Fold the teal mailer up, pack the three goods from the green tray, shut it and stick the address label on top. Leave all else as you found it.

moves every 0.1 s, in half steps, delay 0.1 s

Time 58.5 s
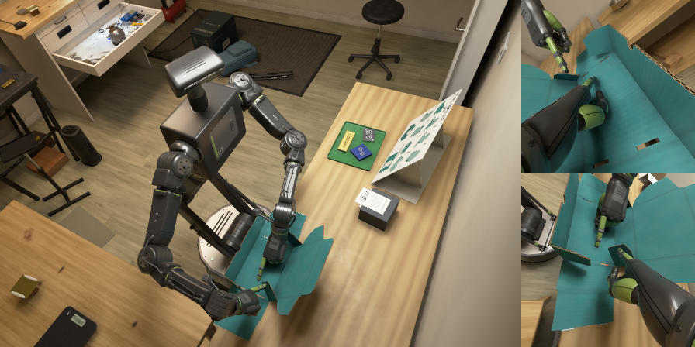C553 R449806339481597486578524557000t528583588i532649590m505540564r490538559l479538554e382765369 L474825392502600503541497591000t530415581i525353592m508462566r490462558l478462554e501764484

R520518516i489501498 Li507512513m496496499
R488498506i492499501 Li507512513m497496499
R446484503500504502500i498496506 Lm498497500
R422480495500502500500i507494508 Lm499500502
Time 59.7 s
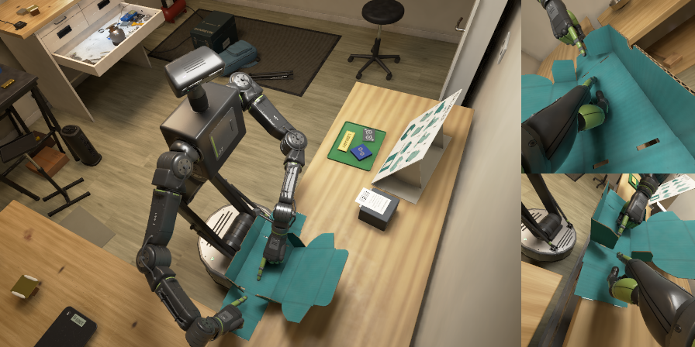C553 R436815327496600492560509579000t528583588i526643598m505540564r490538559l479538554e386765368 L474825391502600502541497591000t530415581i525353592m508461565r490462558l478462554e501764484

R512530502498488498500 Li506512513m497495499
R502524502 Li506512513m497496500
R498524502496502500500 Lm498498501
R498518502496502500500i501503496 Li503512513m499502503
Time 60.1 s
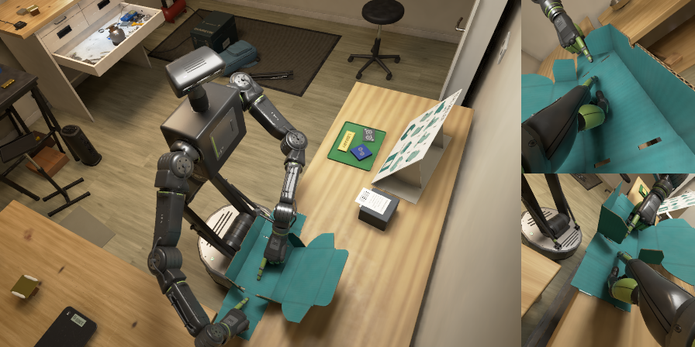C553 R439821327498600492553508584000t528583588i527645596m505540564r490538559l479538554e389767369 L474824391502600503541497591000t530415581i528353592m504457562r490462558l478462554e501764484

R500514502i501504494 Li501512513m502503503
Ri502504494 Li499512513m503504503
Ri503502497 Li498512513m504504503
Rt500500498i502499502 Li498512513m504502502
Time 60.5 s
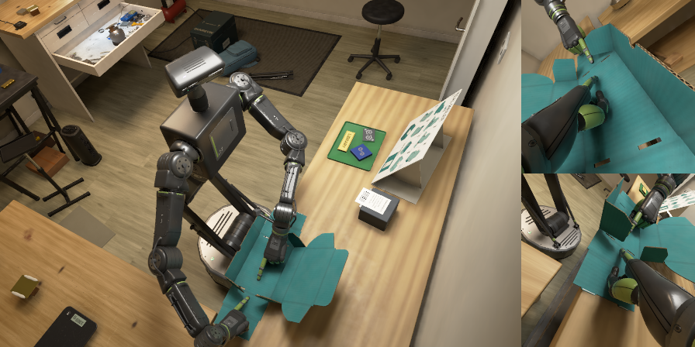C553 R439823327499600492554508584000t528584587i528651587m505540564r490538559l479538554e389767369 L474824391502600503541497591000t530415581i527353592m506461565r490462558l478462554e501764484

Rt500497500i501496507 L502526514m503500501
R500506502t501495502i500492511 L504516514i501512513m500496498
R496508504t501494503i498490514m501501500 L504512514514502494500i503512513m496496498
R486508508498504502500t500494502i497489514 L498512514512504494500i505512513m496496498
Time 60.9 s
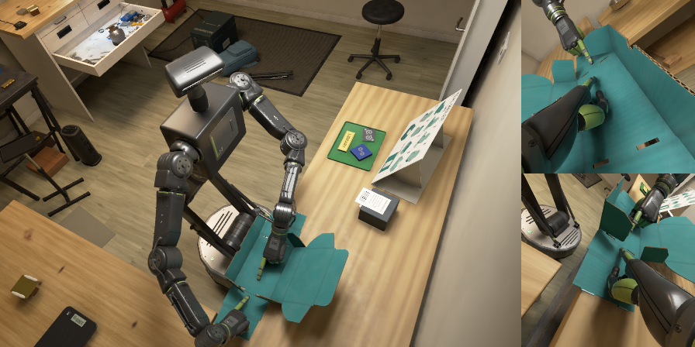C553 R439823327499600491554508584000t529582585i529650588m505540564r490538559l479538554e389768369 L474824392502600503541496591000t530415581i525353591m509461566r490462558l478462554e501764484

R478510510496506502500t500495501i496489514 L494512514512506494500i507512513m497496498
R474510512496506504500t501499497 L490512516512506494500i509513513m497498498
R476510510t502503493i500489513 L488512516510506494500i511513513m498501499
R484510506 Lm500505501
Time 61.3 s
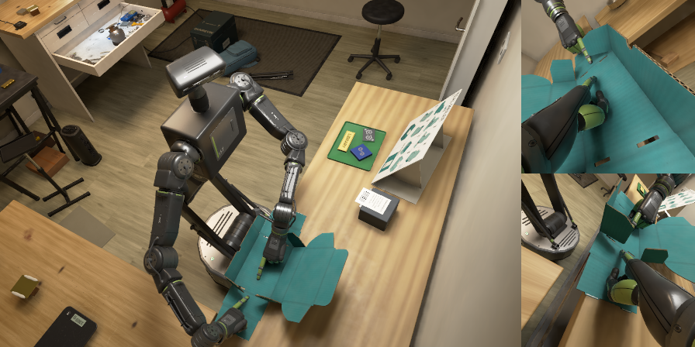C553 R436823329499600493557506582002t529578583i523649590m506541564r490538559l479538554e383768370 L473824392502600505543494590000t530415581i526352591m503456562r490462558l478462554e501764484

Rt502505503i506494507m499499500l499500500 Li511511512m503505501
R494508500494500504500t501503506i510492509 Li510510511m504504502
Rt500502507i511489513m499499500 L496514512508506496500i508510511m502500501
Rt500500504i511488514m499499500 Li504511512m501498501
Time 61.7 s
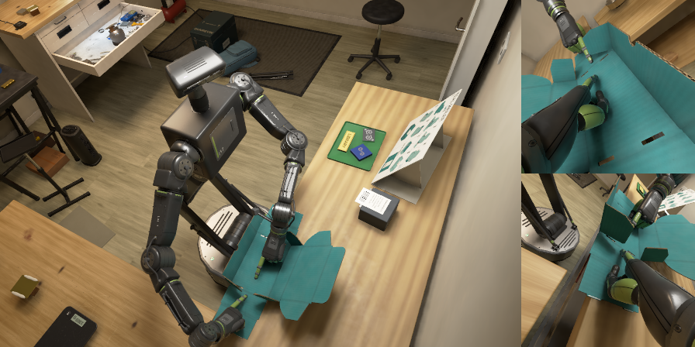C553 R435823330500600493558506581000t531583585i526649589m505540564r490538559l478538554e382768371 L473824393502600505543494590000t530415581i530351590m506462564r490462558l478462554e501764484

Rt499500502i510487514 Li502511513m499495501
R498498502500500500500t499499499m501500500 L500498502500500500500i499511513m499495501
Rt498497501i505488514m501501500 Li497511513m498495501
Rt499500499i496488513 Li491511512m499500500
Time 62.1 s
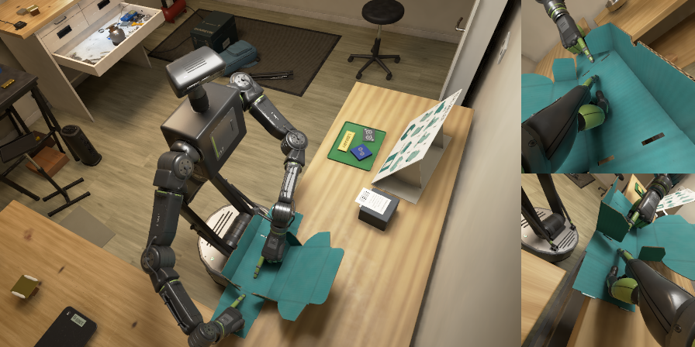C553 R435823330501600495559503581000t530583586i536645594m505539564r490538559l478538554e383768370 L472824392500600503543497590000t530415581i532356595m505457564r490462558l478462554e501765485

Rt499501501i487489512 Li488511511m500503500
Ri487493508 Li487511510
R498506498i487492508 L508508506i487511510
R498514498488498506500i489492507 L510514508510500494500i493510509m500501499
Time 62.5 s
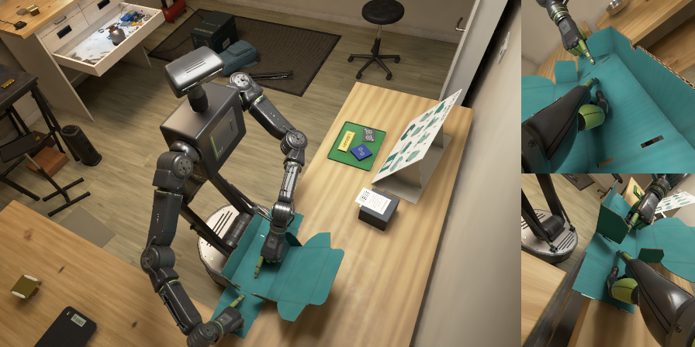C553 R435822330501600495558503581000t529583587i526644596m505540564r490538559l478538554e383768370 L471823392501600503544497590000t530415581i523357597m505459565r490462558l478462554e501765484

R496518498484496508500i494492508 L514518512512500492500i500508509
R496518498i498489512 L514520512i506508510
R500516498492502508500i507488514 L512518508510498494500i511510511
Ri511488514 Li511511512
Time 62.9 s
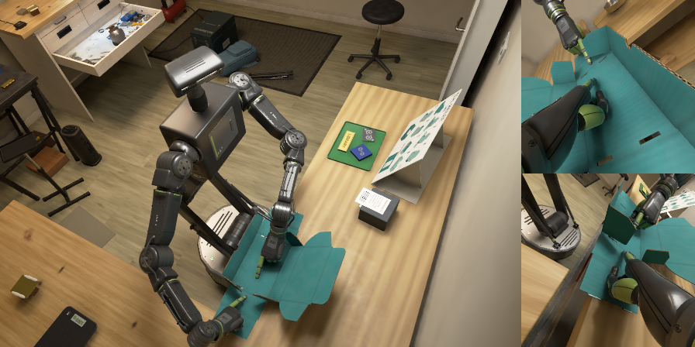C553 R434823330501600491556507583000t529584587i519648590m505540564r490538559l478538554e382768370 L473824393503600504544495589000t530415581i523353592m505460564r490462558l478462554e501764484

Ri511488514 Li511509510
R496516502i511487514 Li510510510
R492516504i511487514 Li506509510
R488516506 Li501509511m501500501
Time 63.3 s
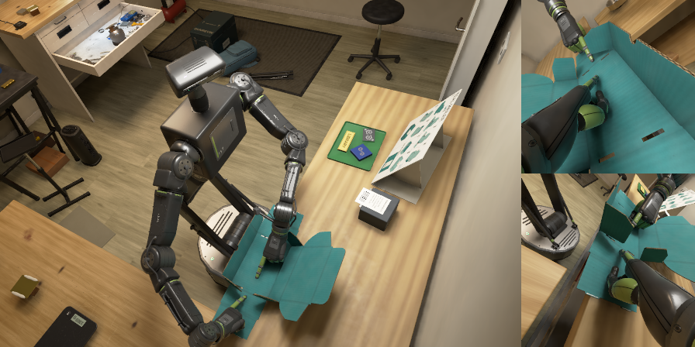C553 R435823329500600492557506582000t529584587i527648591m505540564r490538559l478538554e382768370 L474824393502600504543495590000t530415581i532352591m505460564r490462558l478462554e501764484

R486516508t499500501 L498512508i497511513
R486516508 L498504512510500494500i493511513
Rt499500500 L492468524510494494500i491511513
R490518506t501499499 L493436540510490494500i490511513
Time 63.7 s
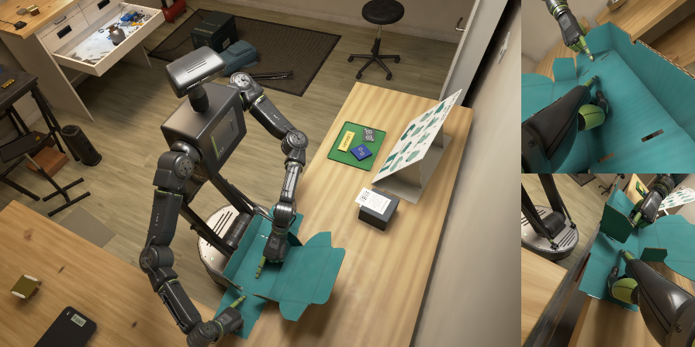C553 R435823329500600492559506581000t528584588i526648591m505540564r490538559l478538554e381768371 L473824393502600505543495590000t530415581i529353592m506460564r490462558l478462554e502764485

R490518506t501497501i511487514 L503424560508488494500i493509508
R490520506t502494503i510487514 L515430578506488496500i502498498
Rt501492504 L531442584498488500500i506494494e559472573
R490522506t501491505 L545448585488488504500i506493492m499500499e559482593
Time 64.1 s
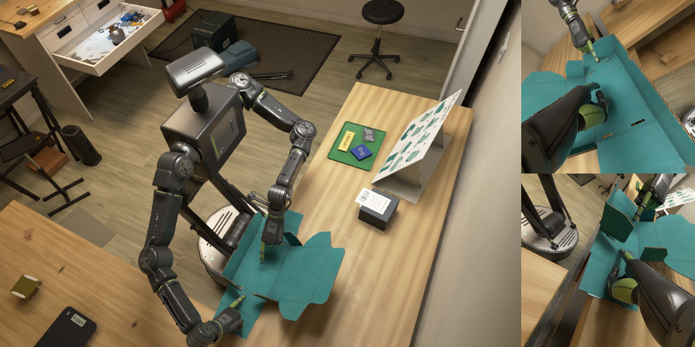C553 R434823329500600492559506581000t529582585i528649590m505540564r490538559l478538554e381768371 L475808407504600509533490594000t530415581i522362603m506460564r490462558l478462554e515756497

Rt500493503 L555452583480486506500i503496495
R490524504 L555460573478486508500i502498497
L533478542486492504500
L510492514
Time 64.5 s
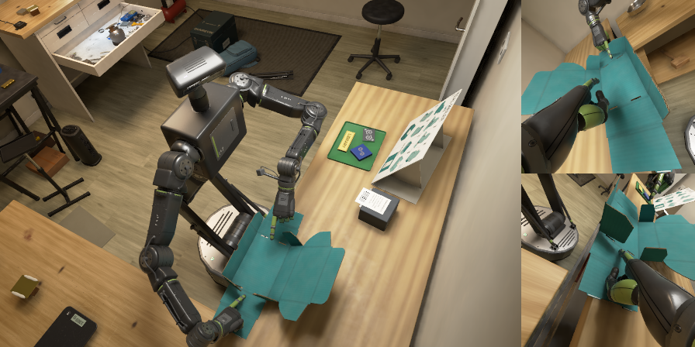C553 R434823330500600492559506581001t530578584i527648591m505540564r490538559l478538554e381768371 L485800422500600496525504597000t530415581i526357597m505460564r490462558l478462554e523756516

L498498500500500500500
hold
L508504500498500502500
L544520501490496502500
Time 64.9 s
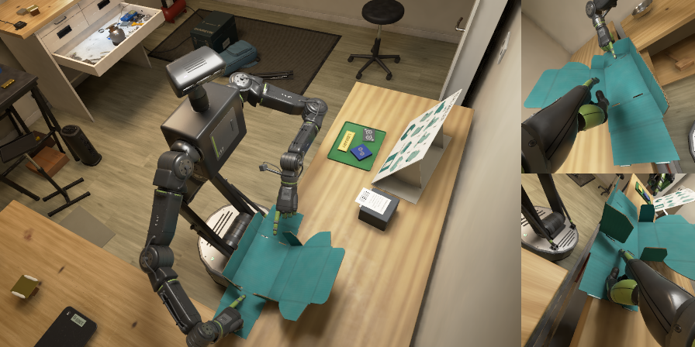C553 R434823330500600493559506581002t530578583i527648591m505540564r490538559l478538554e381768371 L487799423500600493524507597000t530415581i527357597m505460564r490462558l478462554e524757520

L580536499482492504500
L594544497480490504500
L590548495480490504500e493524538
R490524504 L570552491480492502500e490526524
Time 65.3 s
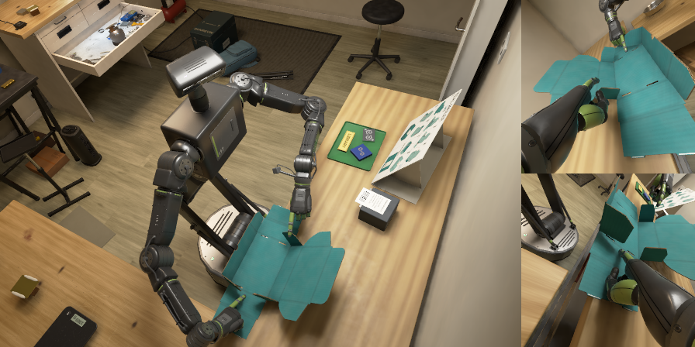C553 R434823330500600493559506581002t530578584i527648591m505540564r490538559l478538554e381768371 L504808422497598481518519597000t530415581i527357597m505460564r490462558l478462554e523763529

L544550487484492502500e486530508
L508532474e488524484
L483510462496498500500e490514466
L475502458
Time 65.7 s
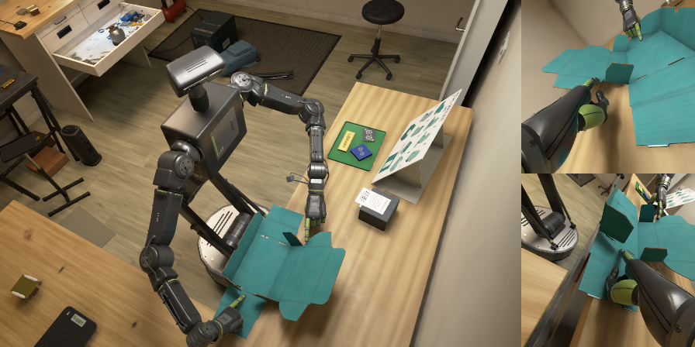C553 R434823330501600493559506581002t530578584i527648591m505540564r490538559l478538554e381768371 L511816417497596472513528595000t530415581i527357597m505460564r490462558l478462554e520767527

L475502458
L475502458
L474502464
L472506486
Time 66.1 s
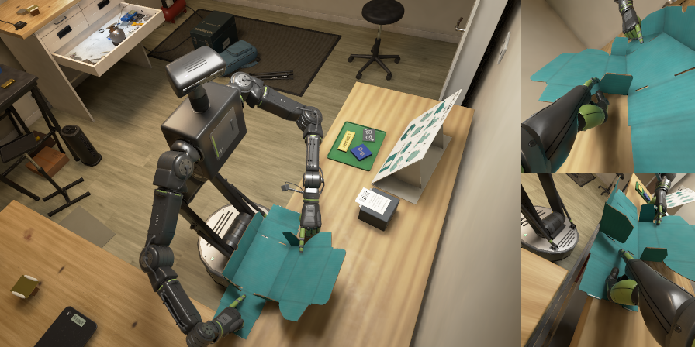C553 R434823330500600493559506581002t530578584i527648591m505540564r490538559l478538554e381768371 L505817407497596471513529595000t530415580i527357597m505460564r490462558l478462554e518769518

L468510508
L464508520t499500500
L464504520
L464510520i500501502
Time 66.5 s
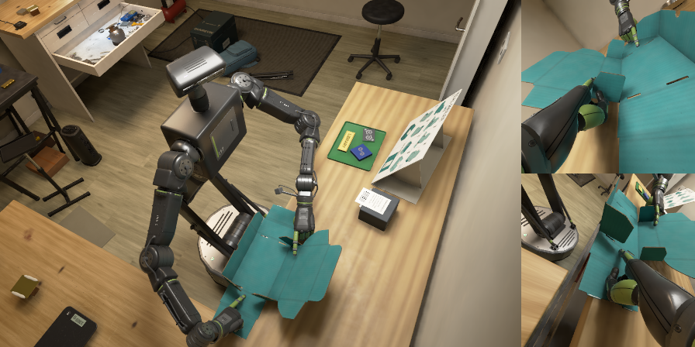C553 R434823330500600493559506581002t530578584i527648591m505540564r490538559l478538554e381768371 L498818408497596471513530595000t530415580i526355595m505460564r490462558l478462554e516774520

L464514520i501503504
L464520516i501505506
L468526508i501507508
L474524492i500506508
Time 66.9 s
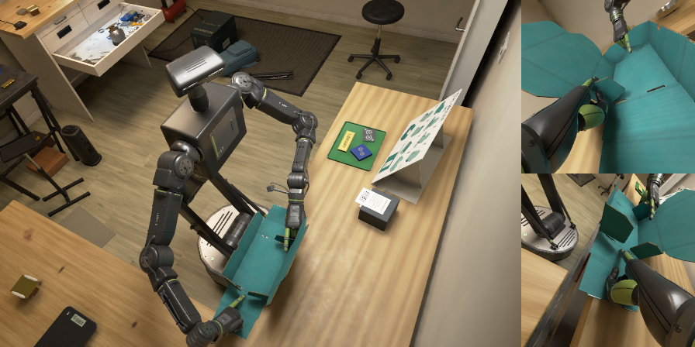C553 R434823330501600493559506581002t529577584i527648591m505540564r490538559l478538554e381768371 L490819411496595469513531594000t529415580i528355595m505460564r490462558l478462554e513778522

L482518480
L492516486i497505507
Li496507507
L498516500i497503503
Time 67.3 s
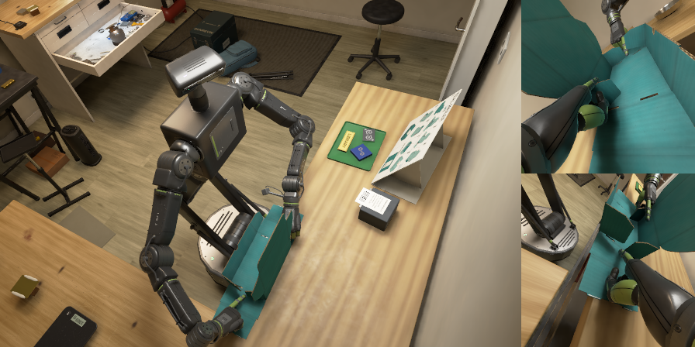C553 R434823330500600493559506581002t529577584i527648591m505540564r490538559l478538554e381768371 L487820408496595468513532594000t529416582i526355595m505460564r490462558l478462554e511780519

Li500498498
L500518500i502496494
L500520500i504496494
L500520502
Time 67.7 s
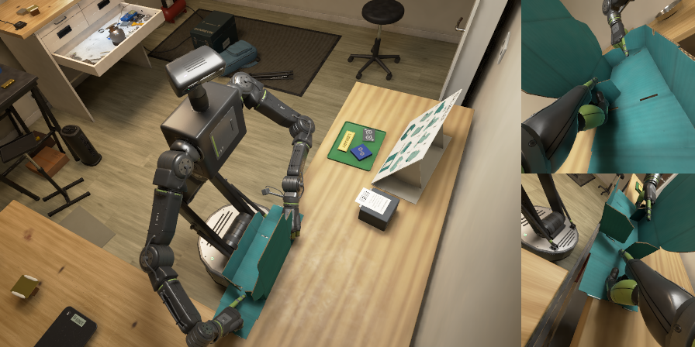C553 R434823330501600493559506581002t529577584i527648591m505540564r490538559l478538554e381768371 L487820408496595468513532594000t529416580i526352591m505460564r490462558l478462554e511780519

L498520502
hold
hold
R488520502490496508500
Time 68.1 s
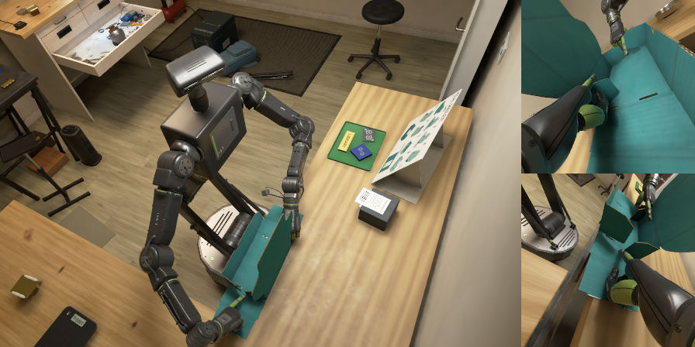C553 R434823330500600493559506581002t529577584i527648591m505540564r490538559l478538554e381768371 L487821408496595468513532594000t529415580i528349586m505460564r490462558l478462554e511780519

R474496500492504508500
R456472497494514506500
R446466493496524502500t501508500i494495506
R442474493500530500500t501508498i488500500 L498518506
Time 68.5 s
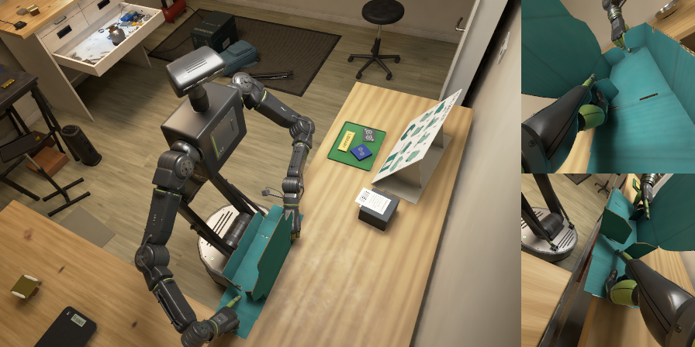C553 R428819329498600493566507575000t529575588i536638602m505540564r490538559l478538554e372764372 L487821407496595468513532594000t529415580i528349586m505460564r490462558l478462554e511780519

R456482495500526498500t501507499i489505496
R480490500500512500500i498503497 L500518506
Ri502502498
Ri503502498
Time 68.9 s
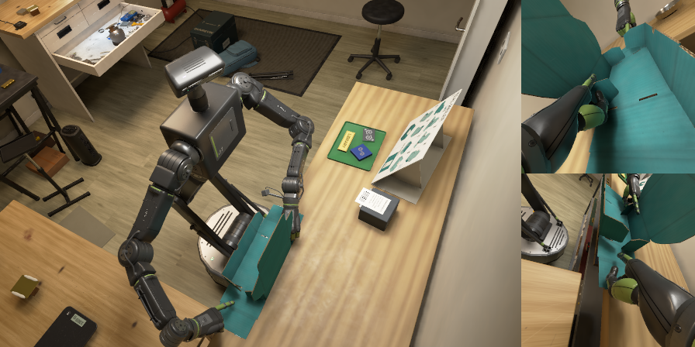C553 R421817328498600494576505565000t530583587i524643597m505540564r490538559l478538554e365762374 L487821408496595468513532594000t529415580i528348585m505460564r490462558l478462554e511780519

R500498502500500500500i502504495 L500498502500500500500
hold
Ri500499500 Li499506509
L500502502i498507510
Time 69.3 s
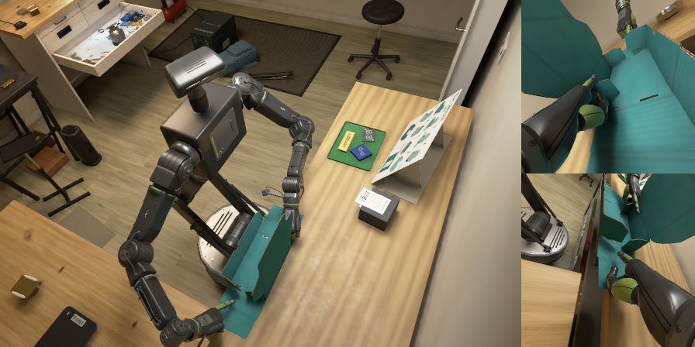C553 R421817328498600494576505565000t531583587i527645595m505540564r490538559l478538554e365762374 L487821407495594467512533594000t529416581i528350588m505460564r490462558l478462554e511780520

Li497508511
Li498507509
R490494502502506498500 L500510502504500498500i498506507
R474488500506516496500 L498520502506502498500i500503503
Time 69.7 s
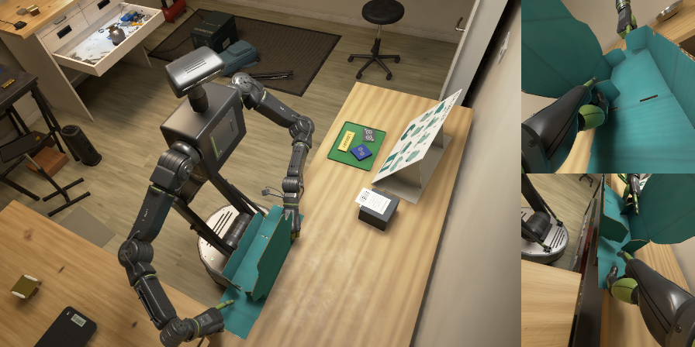C553 R421817328498600494576506565000t531583587i527643596m505540564r490538559l478538554e365762374 L487820407495594467512533593000t529416582i526354594m505460564r490462558l478462554e511780520

R460486501508526494500 L496526504508502496500
R452488503508532496500
R448494509506534496500 L498520506508500498500i503504505
R448500513504536496500 L498520506i505507508
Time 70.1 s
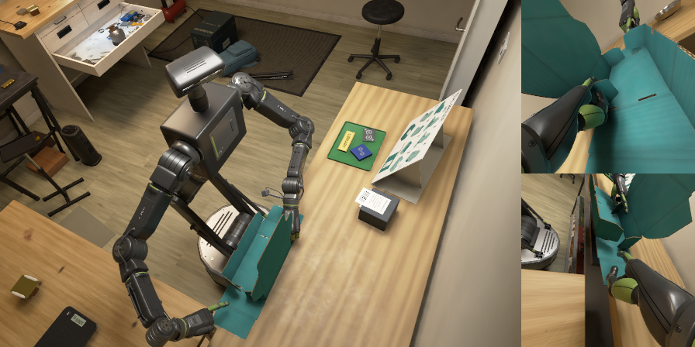C553 R412814329502600499588499547000t531583587i527643596m505540564r490538559l478538554e356764381 L486821407495594467513533594000t529415580i525353592m505460564r490462558l478462554e511780519

R448508519502536496500 Li506506507
R450512525502534496500 L498522506i506505506
R452516529502534494500 Li505505506
R456518529502536494500 Li503505506
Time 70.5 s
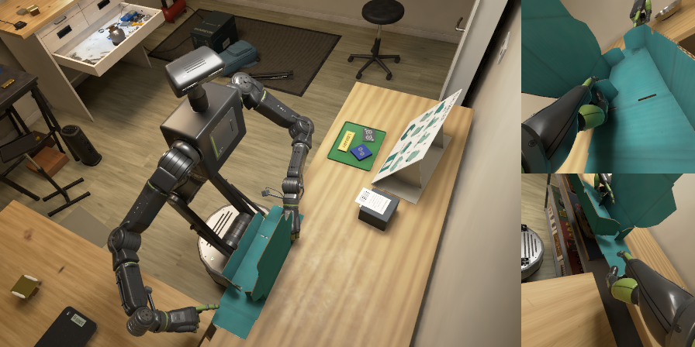C553 R402816333505600500597495525000t531583587i527643596m505540564r490538559l478538554e348769391 L486821407495594467513533594000t529415580i529354594m505460564r490462558l478462554e511780519

R458522529502536494500
R462528529500534494500 L500524504
R474544524500530490500
R490568514500526484500
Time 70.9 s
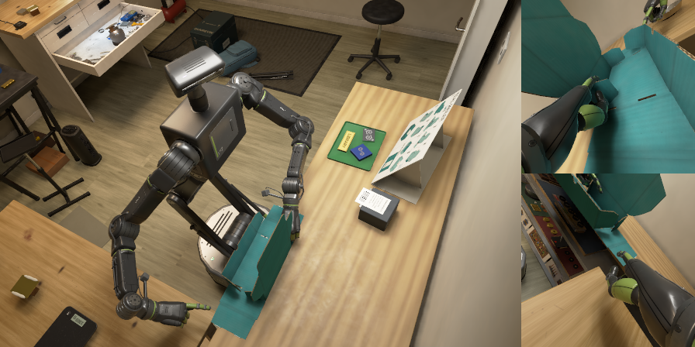C553 R391822340511599498599489495000t531583587i527643596m505540564r490538559l478538554e341779411 L486821407495594467513533593000t529415580i530354593m505460564r490462558l478462554e510780519

R510564504500518486500
R532532496500508494500 L498524504
R546506493
R550500491500502500500e510502484
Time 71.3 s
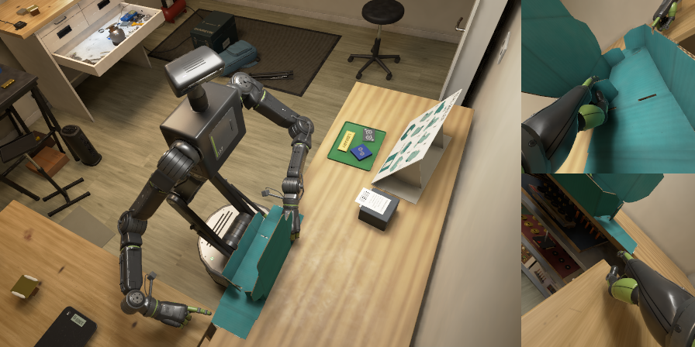C553 R395833340519598497597481484000t531583587i527643596m505540564r490538559l478538554e345785414 L486821407495594467513533593000t529415580i530354593m505460564r490462558l478462554e510780519

R542482491500500500500
R530448486498492500500
R526428482498484500500i500500501
R528430478500474502500i501499502
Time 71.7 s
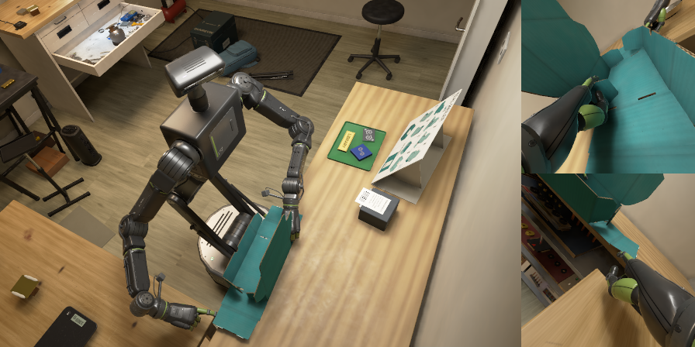C553 R403828338519598497597481486000t531583587i526642598m505540564r490538559l478538554e346784410 L486821407495594467513533593000t529415580i530354593m505460564r490462558l478462554e510780519

R524448482500476502500 L498526506
R512476492500488500500i503505495
R504492500i503510488
Ri503510488
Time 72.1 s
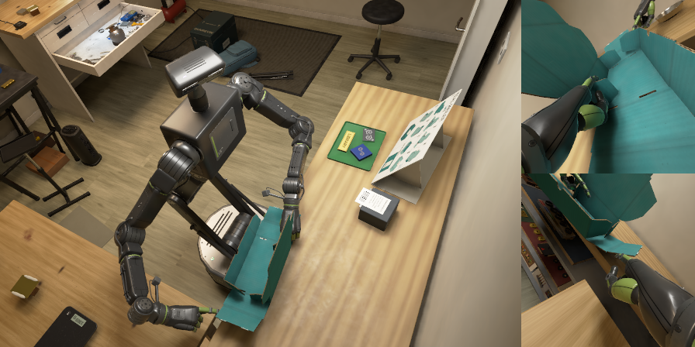C553 R407818334518598499598482500000t531583587i526639602m505540564r490538559l478538554e347778400 L487821407494594467512534593000t529415579i529354592m505460564r490462558l478462554e510780519

Ri502506492
Ri502504494
Ri501504494
R506494494500490498500i500504494
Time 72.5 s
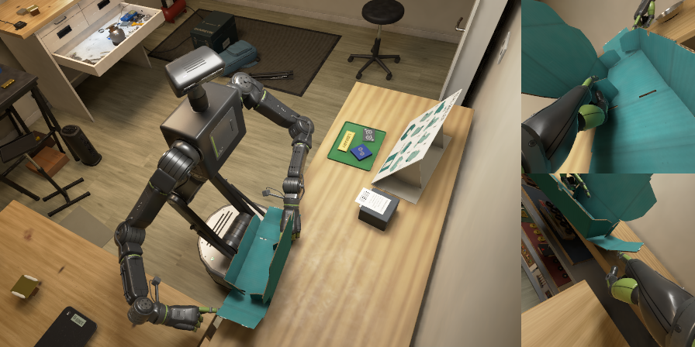C553 R407818334518598499598482500000t531583587i527645596m505540564r490538559l478538554e347778400 L487821407494594466512534593000t529415579i529353592m505460564r490462558l478462554e511780519

R512488482500474498500
R520482476500466500500i500504494
R522480476500466500500i501504494
R526476480500466500500i502504494
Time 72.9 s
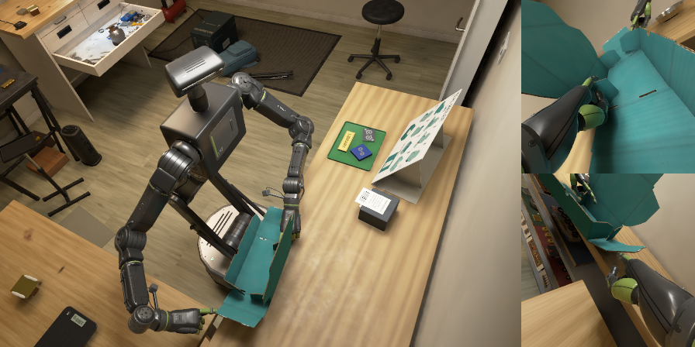C553 R409816331518598503597482515000t531583587i526644596m505540564r490538559l478538554e352775392 L487821407494594466512534593000t529415579i529353592m505460564r490462558l478462554e511780519

R530474482498466502500i504504494
R536468486498466502500i504504494
R542462491498468504500
R546458497496470506500i501504494
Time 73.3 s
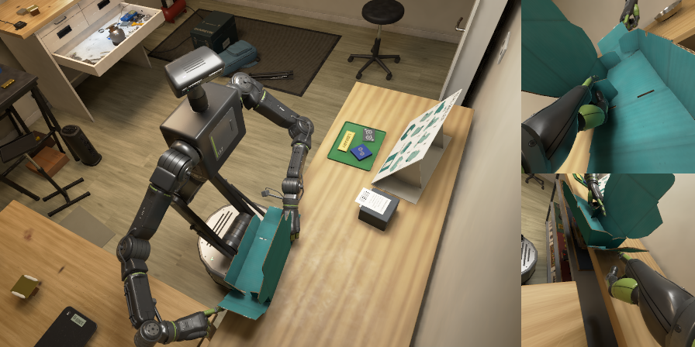C553 R416811327515599507590483540000t531583587i528646594m505540564r490538559l478538554e361767379 L486822407495594467513533593000t529415580i531354592m505460564r490462558l478462554e510781519

R546458501496472506500i499504494
R534470502496480504500i497504493e528474474
R514486502498492502500i496504493
Ri496504493
